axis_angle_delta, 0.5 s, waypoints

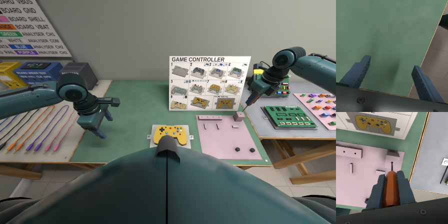R 477 -401 145, 1 1 -100, 36 -93 0, 19. L 349 256 128, 0 0 -100, -100 2 0, 74. Base. Head 0 52. Camera 105 0 535, 62 0 -78, -1 -100 0

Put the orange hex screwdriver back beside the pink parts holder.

right position: -0.2 0.0 -1.3; gripper: 0.0
left position: 0.0 0.0 0.0
base: 0.0 0.0 0.0
